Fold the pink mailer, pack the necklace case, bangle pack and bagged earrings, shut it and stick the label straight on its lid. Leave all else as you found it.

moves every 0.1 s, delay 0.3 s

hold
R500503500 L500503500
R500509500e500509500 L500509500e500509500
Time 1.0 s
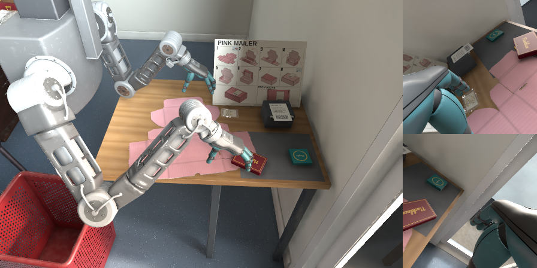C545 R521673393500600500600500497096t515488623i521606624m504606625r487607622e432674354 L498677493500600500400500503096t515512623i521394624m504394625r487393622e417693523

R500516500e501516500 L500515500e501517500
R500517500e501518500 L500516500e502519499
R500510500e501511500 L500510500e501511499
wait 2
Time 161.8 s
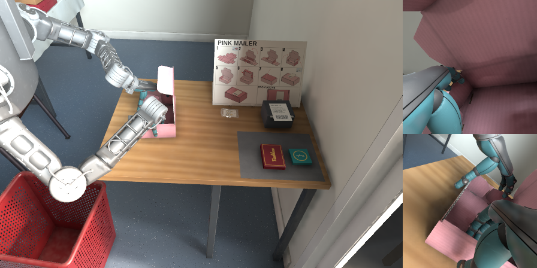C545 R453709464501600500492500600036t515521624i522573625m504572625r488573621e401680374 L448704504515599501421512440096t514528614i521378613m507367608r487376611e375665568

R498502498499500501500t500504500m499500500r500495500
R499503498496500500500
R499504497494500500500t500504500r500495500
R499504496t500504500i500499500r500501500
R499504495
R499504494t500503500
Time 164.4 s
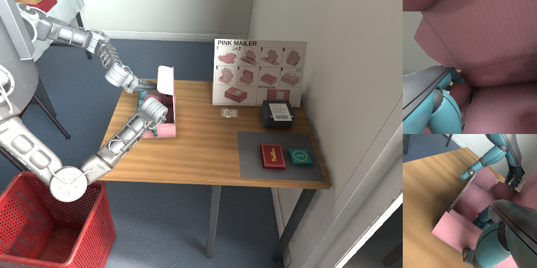C545 R454711462501600495492505600017t515540621i521572625m504572625r488571621e401679374 L447703504513599499420510441096t514526615i521378613m506368609r488378612e375664569

Rt501507498i500491498 L492485499497509505500t500505497i500498500m500500501
Ri500492499 Li500497499m500499500
hold
Rm500498500
R500500500500500500500
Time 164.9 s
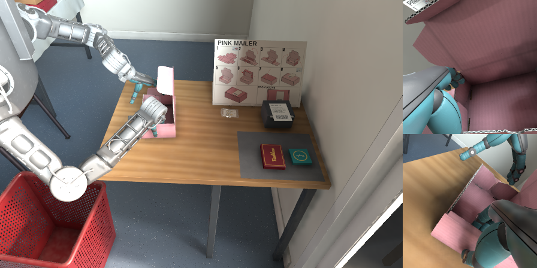C545 R453711462501600494492506600018t515538622i521571625m504571625r488570621e401679374 L442697504504600492411500454096t515527614i521378613m504376614r488375609e372660575

hold
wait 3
R499502500 L499495500501504498500
Ri499492498m500497499 L498489498502508497500
R500502501 L491483490501514497500
L482482479501519499500
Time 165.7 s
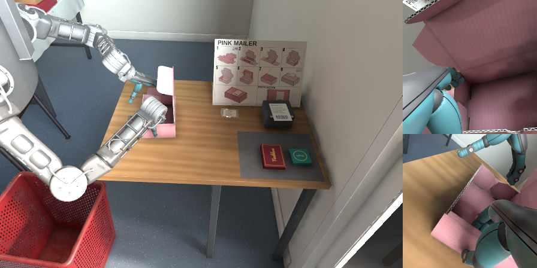C545 R453710462501600494492506600017t515538622i521571626m504571625r488570621e401679374 L442697504504600492411499454096t515531612i521376612m504376614r488375609e372660575

L474487468502517499500
R500502500 L470495461504513499500
L468500456504510500500e520508474
L469501455504508500500e523508469
L473503454504507500500
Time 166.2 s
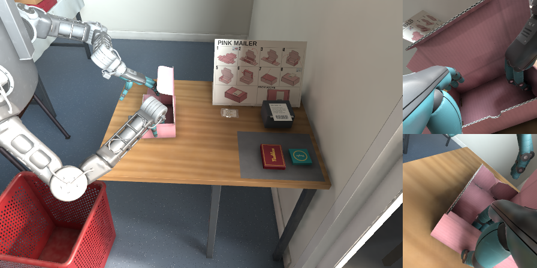C545 R453711462501600494492506600017t515538623i521570625m504571625r488570621e401679374 L434690494506600494402505478096t515531612i521376612m504376614r488375609e373658576

L479505453503506500500
L490508455
L499510459e515507460
L505512469
L507512481
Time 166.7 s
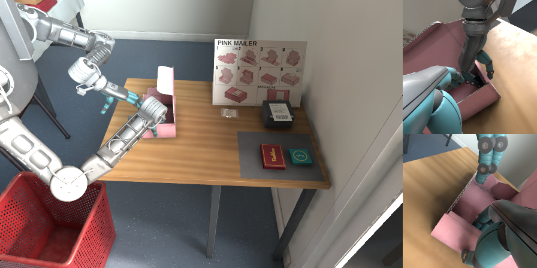C545 R453711462501600494492506600017t515538623i521570625m504571625r488570621e401679374 L421691469506600500400506492096t515531612i521376612m504376614r488375609e384664559

L505508492
hold
hold
hold
hold
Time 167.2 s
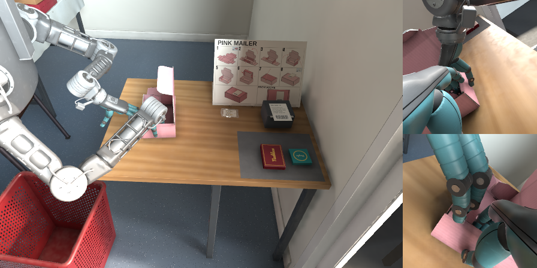C545 R453711462501600494492506600017t515538622i521570625m504571625r488569621e401679374 L424696458505600500400505492096t515531612i521376612m504376614r488375609e389666545

L500502501
L499505501
L499508500501500500500
L499509500
L500508500
L500509501
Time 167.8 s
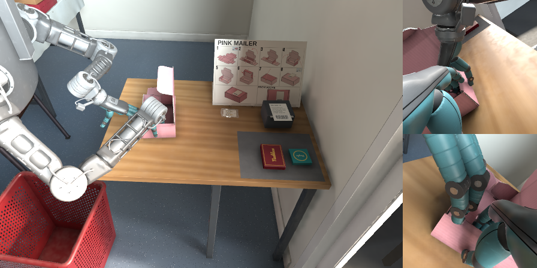C545 R453711462501600494492506600017t515538622i521570625m504571625r488569621e401679374 L424698458505600501400505492096t515531612i521376612m504376614r488375609e388667545

L500511501
L500513501
L500515501
Rt502508497m500499500 L500515501m501504504
L500514502m501504505
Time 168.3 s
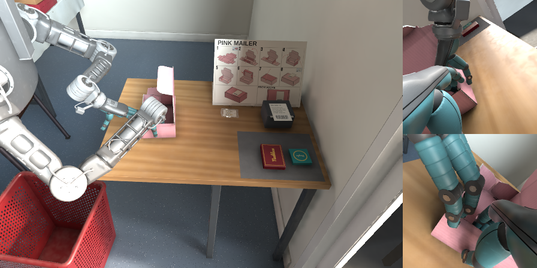C545 R453711462501600494492506600016t515538622i521569625m504570625r488569621e401679374 L424700458508600501401509492096t515531612i521376612m504373611r488375609e388668545

hold
Lm502507507
Lm502509508
Rt501506499i500495499 L501510502m502511508
R499501502t500502500i500498500 Lm501514509
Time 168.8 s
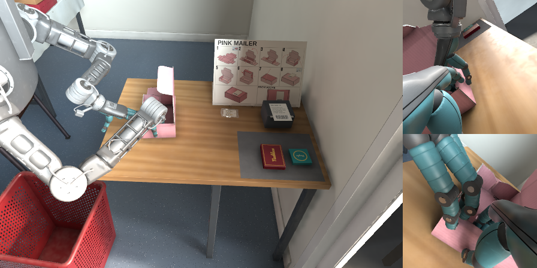C545 R453711462501600494492506600015t516539622i521569625m504570625r488569621e401679374 L424702458512599501401512492096t514531612i521376612m503367608r488375609e387668545

R499501504t500501500i500499500 Lm501516510
R499501504 Lm501517510
R499501504r500498500 Lm502519510
Rr500497500 Lm502521511
Lm502522511
Rt500506498m500498500 Lm502523511
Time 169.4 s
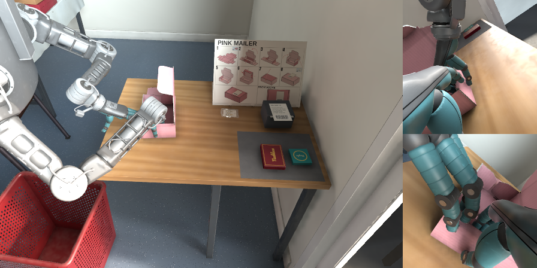C545 R453711462501600494492506600018t515536623i521569625m504570625r488569621e401679375 L424701457512599501401512492096t514531612i521376612m504368609r488375609e387668545

Rt500507498m500496500 Lm501524510
Rt500497501i500495500m500496501r500501500 Lm501525510
Rt500496501m500501501 Lm501526510
Ri500495500m500502500 Lm502527510
Rt500506498i500498499m500498499
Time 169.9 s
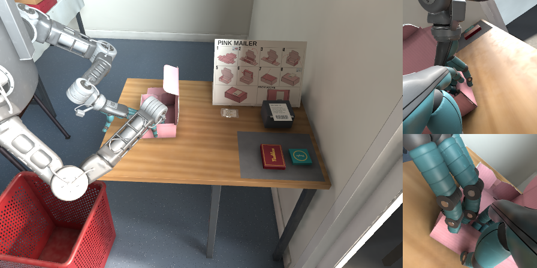C545 R453711463501600494492506600018t515535623i521568625m504567625r488567621e402679375 L425701458513599501401513492096t515531612i521376612m504370611r488375609e387668545

Rt501519494i500493498m500493498r500499500 Lm501528510
Rt503529488i499488495m500490497r500497499
Rt503529487i499486495m500492497 Lm501529510
Rt503525489i499488496m500494498r500497499 Lm502529509
R499498503501500500500t503520491m500493498r500498500 Lm503529509
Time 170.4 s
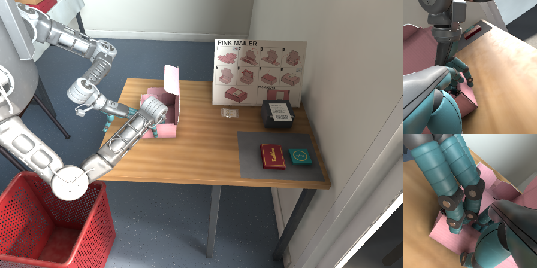C545 R454711462501600494493506600009t516538623i521561624m504563624r488567621e401679375 L425701458513599501401513492096t515531612i521376612m503372612r488375609e387668546

R499498502i500488496
Rt503521490m501492497 Lm504530509
Rt503519492i500489497m501494498r500499500 Lm504530508
Rt502514495i500493498m500496499
Rt502510497i500496499m500497499 Lm504530508
Rt501507498i500497499
Rt501505498i500499499r500500501 Lm504530508
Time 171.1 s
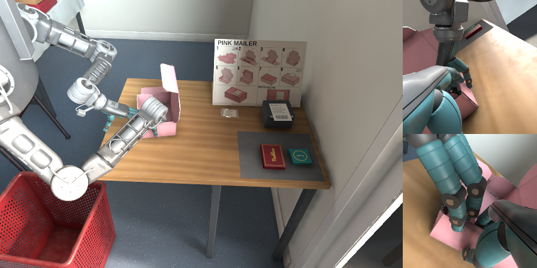C545 R453711463501600495492505600004t515541622i521559624m505561624r488564621e401679375 L425701458513599502401513491096t515531612i521376612m502373613r488375609e387668545

Rt500504499m500498499 Lm504530508
Rt500503499i499500500
Rt500503499i500501500m500499499r500499500
Ri500501501
Ri500499500m500499500
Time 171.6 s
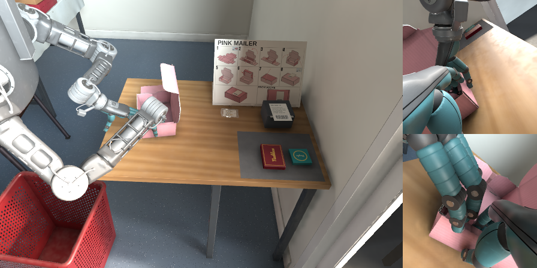C545 R454711463501600495492505600007t516539623i521560624m504561625r488564622e401679375 L426701458512599502401512491096t515531612i521376612m504375613r488375609e387668546

Rt500505499i500498500r500499500
Rt500509497i500495498m500497499
Rt500510497r500498500
Rm500497499 Lm502529508
hold
Rr500498499
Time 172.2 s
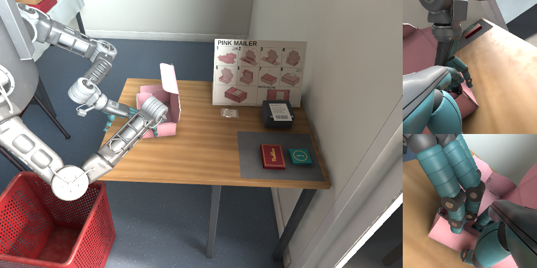C545 R454711463501600495492505600007t516538624i521559624m504561624r488563622e401679375 L426701458512599501401512491096t515531612i521376612m505375613r488375609e387668546

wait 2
L493515499
Ri500497500r500499500 L493516499
L492517500
Rt500510496 Lm501529508
Rt500511496m500497499r500498499 L492517501
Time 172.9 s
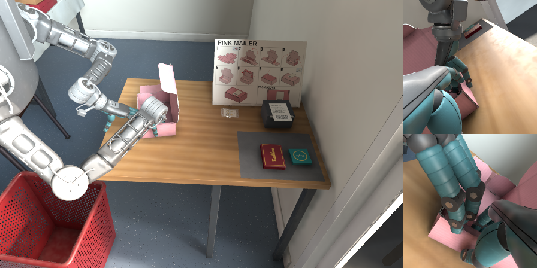C545 R454711463501600495492505600006t516538624i521559624m504560624r488562621e401679375 L426701458512599501401513491096t515531612i521376612m505375613r488375609e387668545

L493517500
Rt499510497i499496499 L493518500
hold
hold
R498500500m500496498 Lm503528509
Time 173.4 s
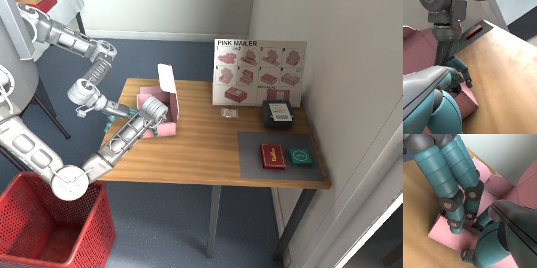C545 R454711463501600495492505600006t516538623i521559625m504561625r487562621e401679375 L426702458514599502401514491096t515531612i521376612m503375612r488375609e387668546

Rr500499500 Lm504528509
hold
Rt500509497i500497499m500497499
Rt499508497i500498499 L493517500
Rt499506498i500499499m500498499 L493518500
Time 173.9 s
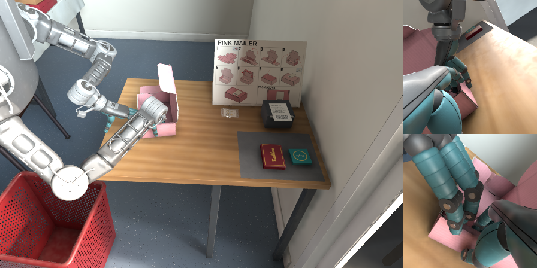C545 R454711463501600495492505600006t516538624i520558625m504560624r487562622e401679375 L426702458514599502401514491096t515531612i521376612m503375612r488375609e387668546

hold
Rt499505498
Lm502528509
Ri501500500
Rt499505499m500499500 L493518501
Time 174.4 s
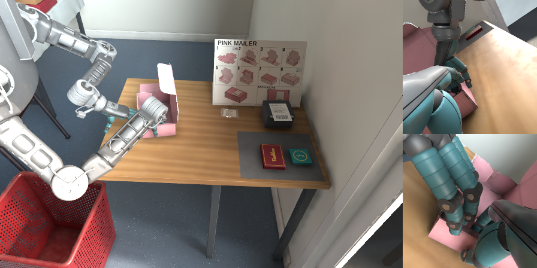C545 R454711463501600495492505600007t516538624i521559625m504560624r487562622e401679375 L426702458515599501401515491096t515531612i521376612m505374612r488375609e387669545

Lm501528509
Ri500499500 L493518502500501511500
L493518502
hold
L493517502m500529509
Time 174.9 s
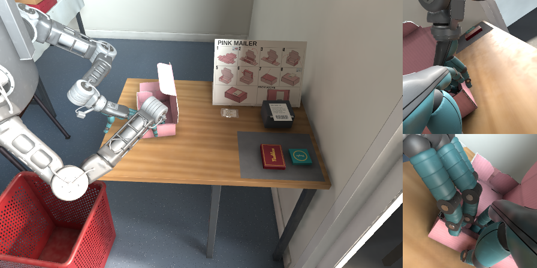C545 R454711463501600495492505600008t515537624i522559625m504561625r487562622e401679375 L426702458515599501401515491096t515531612i521376612m505374612r488375609e387669546

Ri499500500 L493517503
L493516504
L493516504
Rm500498499
hold
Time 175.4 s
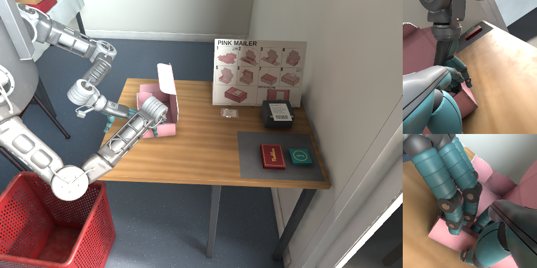C545 R454711463501600495492505600007t515537624i521559625m504561625r487562622e401679375 L425702458514599501401514492096t515531612i521376612m505374612r488375609e387669546

Lm500528509
Ri500499499
Rt499507497i500497499m500497499
Rt500517494i500492498m500495498r500497499
Rt502526488i500486495m500491496r500495498
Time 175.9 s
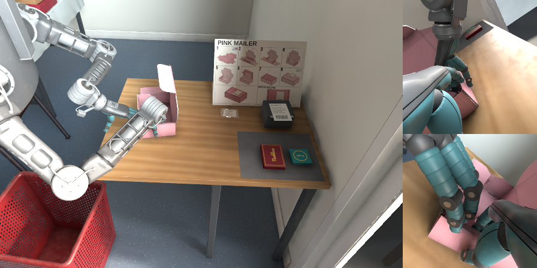C545 R454711463501600495492505600007t515538624i520559625m504561625r487562622e401679375 L425702459514599501401514492096t515531612i521376612m504374612r488375609e386669547

Rt502528487i500485494
Ri499486494m501490496
hold
Rm501491496r501496499
Rt502521491i500490496m500493497r501497499
Rt500507498i500496499m500498499r500499500
Rt500499500i500501500m500501500r500501500
Rt500497500i500503500m500503500r499503500
Rt500495500i500505500m500505500r500504500 Lm501529509
Rt500489500i500510500m500509500r500508500
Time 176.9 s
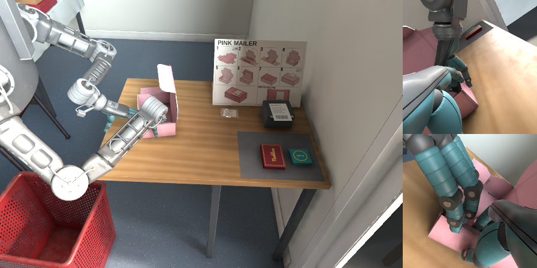C545 R454711463501600495492505600005t515539624i521558625m504560625r487562622e401679375 L425702459514599501401514492096t515531612i521376612m504374612r488375609e386669547

Ri500507500m500505500r500504500
Ri500503500m500502500
Rr500499500
hold
hold
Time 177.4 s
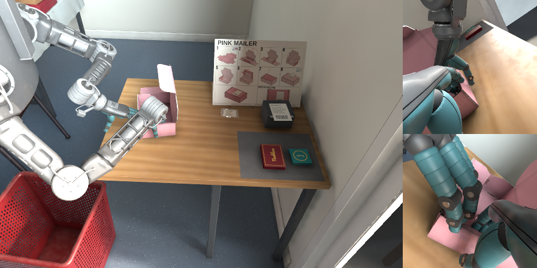C545 R454711463501600495492505600024t515529624i521567625m504568625r487569622e401679375 L425702459514599501401514492096t515531612i521376612m504374612r488375609e386669547

hold
hold
R497501500 Lm502528509
hold
R497501500
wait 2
L493510501m500528509
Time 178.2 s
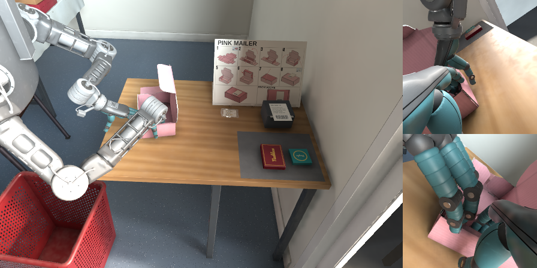C545 R454711463501600495492505600026t515526624i521567625m504568625r487568622e401679375 L425702459514599501401514492096t515531612i521376612m505374612r488375609e386669547

L493504501
L494498500
L494495500
L495492500
L497490501m500514503
L499493500m500505501
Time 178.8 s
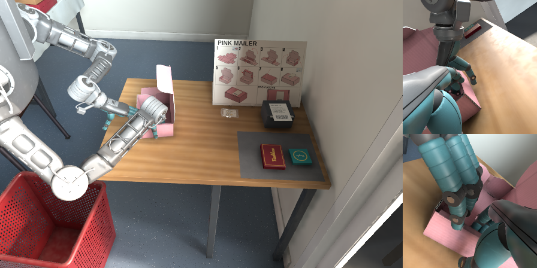C545 R453711463501600495492505600026t515526624i521567625m504568625r487568622e401679375 L424699459510600501401510492096t515531612i521376612m505389618r488375609e387668546

Lm499485497
L500500500m499479495
Lm499481495
Rt500495500i500506500m500505500r501505500 L499499501t500495503i500507505m500499503r500505504
L498494506t500489507i500513509m500509507r500511508
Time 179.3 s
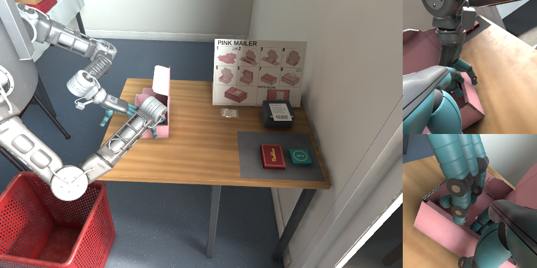C545 R453711463501600495492505600026t515526624i521567625m504568625r487568622e401679375 L423696459505600501400505492096t515531612i521376612m504389619r488375609e388667546

L497489514t500488507i500513509m500511507r500511508e499494514
Rr500501500 L496487526500500501500t500490505i500513507m500512504r500512508e495492525
L497488536500500502500i500514505m500512502r500512505e490491534
L497489541500501502500t501496502i500513503m500510501r500512503e484491540
R498499500501500500500 L497490543500501502500t500495503m500513501r500512501e480489543
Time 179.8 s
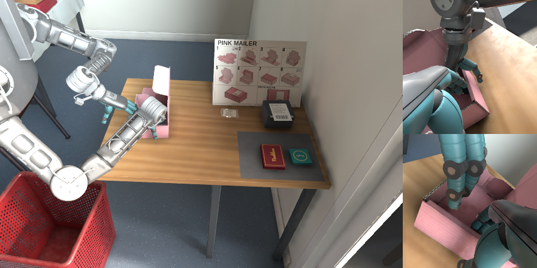C545 R453711463501600495492505600036t515522624i521572625m504572625r488573622e401679375 L422692465505600501400505492096t515519619i521390622m504393624r488387618e387665551

R490490499507500501500 L498491544499501502500t500494503i500513500m500512500r500513500e476487544
R481481497513500501500 L499492544499502501500t500490503i500513500m500512500r500513500
R476476496516500501500 L499493543499504500500t500489502i500513501m500512500r500513500
R476474495516501501500 L500495541498506499500t500489501i500513500m500512500r500513500
R480472495513502501500 L504497539496508498500t500488500i500512500m500512500r500512500
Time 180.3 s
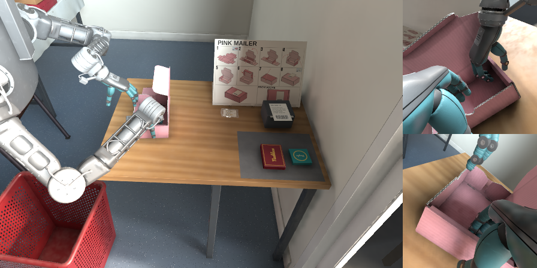C545 R450708463500600502493498600036t515521624i521573625m504572625r488573622e400680373 L420687485502600500400502494088t515512623i521408625m504411625r488405621e378661569

R484472496509504501500 L508499537495511496500t500489500i500511500m500511500r500512500
R491480503505512502500 L507502536494514494500t500489500i500505500m500505500r500511500
R496491510500520503500 L505504535493517493500t500489500i500505500m500504500r500505500
R498498515498524503500 L505506534492518493500t500489500r500504500
R499499516497525503500 L507506533492519492500t500489500
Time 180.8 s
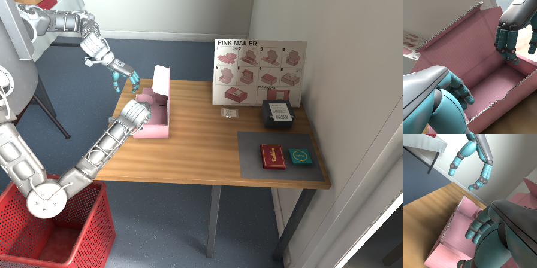C545 R440694462499597524498476597036t515521624i521573625m504573625r488573622e390682363 L422685505506600493401507509052t515494625i521427625m504428626r488425621e356651590

R501499514497524503500 L509505530492518492500t500497500i500502500m500501500
R501499513497523502500 L508505528492517493500t501489498i500507499m500504499
R501499512497520502500 L507505525493514494500t500495499i500502499m500501499
R500499511498517502500e496510521 L507503521494512494500t501487498i500505499m500503499
R500499509498515501500 L506503518495510495500t500500501i500496501m500498501
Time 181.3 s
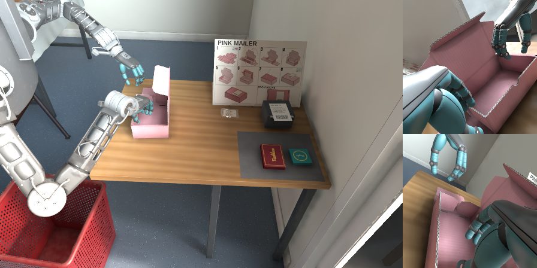C545 R440693469504598519543482588036t515521624i521573625m504573625r488573622e386687368 L425688523515596476412524541033t515480624i521432625m504432625r488430621e328632601

R500500508498514501500 L506503517495510495500m500498501
R501502508498515501500 L505504517495511495500t499505501
R503505509498516502500 L507504518495512495500
R504508509498517502500 L507504519495513494500
R505512510497519502500 L508505520494515493500e505519497
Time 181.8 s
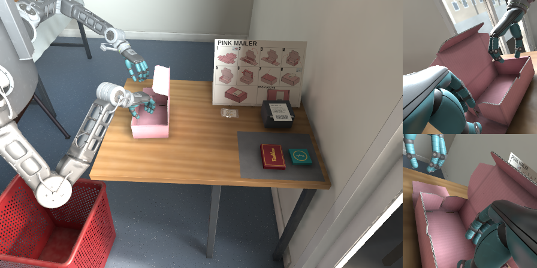C545 R440693474505599514567486573036t515521624i521573625m504573625r488573622e385691379 L428689533519592464424536554029t515475624i521431626m504431626r488430621e325630602

R507518511497523502500 L509508522492517492500
R509521513497525503500 L511511522491518491500
R509522513496526503500e506500527 L513511521492519491500
R510522513496526503500e517493521 L513512519493520491500e529537484
R511521511496526502500e518492521 L513513517492519491500
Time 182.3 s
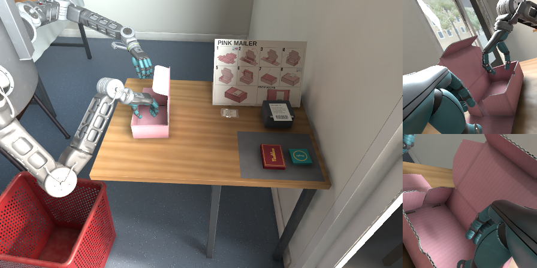C545 R443700479504600507590493543036t515521624i521573625m504573625r488573622e382695392 L433693544518584449447552567030t515476624i521431626m504431626r488430621e330641600

R508519508498519502500e509496519 L512515516492519492500
R503517505499510501500 L511514516493518493500
R501516501 L510515513495517493500
R500515500500501500500 L510515509495515494500
R500514499 L507516503497510496500
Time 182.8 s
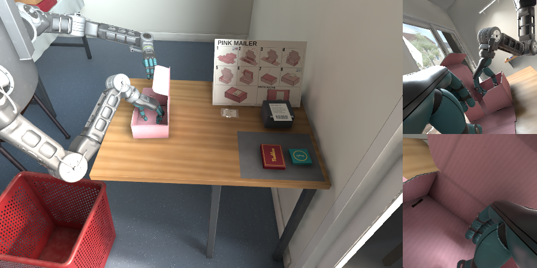C545 R447710484502600501600498508036t515521624i521573625m504573625r488573622e388693402 L438699553511573433481568571030t515476624i521431626m504431626r488430621e348657590

R500517500i500500501 L503516497
R498519499 L499513496
Rt503504501
Ri500498500 L499502499
Rt503510500i500495499m500498500
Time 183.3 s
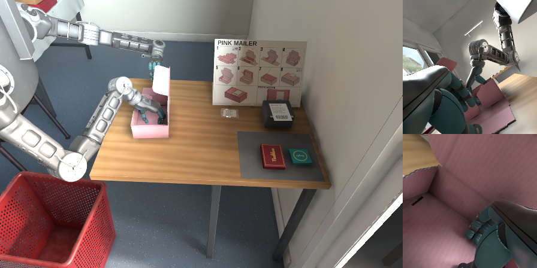C545 R448713485501600502600499507040t512518624i521573625m504572625r488573622e387693402 L441706554505569428496572569030t515476624i521431626m504431626r488430621e362662581

Rt504516498i500492498m500496499
Rt504517497i500491498
Rt504515498i500496499
Rt504511499 L498499500
Rt503508500i500503501m500501501 L498499500
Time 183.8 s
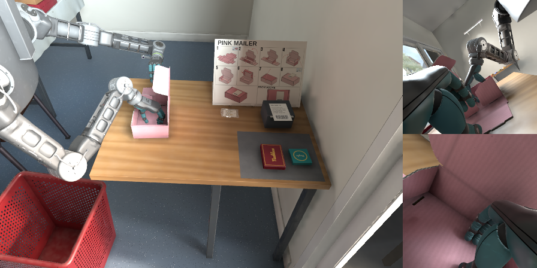C545 R447713485500600502600500507032t512521623i521566624m504569624r488573622e387693403 L441707554505570428495572569030t515476624i521431626m504431626r488430621e362662581

Rt503505500i500504501
Rt503504501i500504501m500502501
Rt503503501i500505501
Rt503502501m500503501 L500500500
Rt503502501i500504501 L502503499500501500500
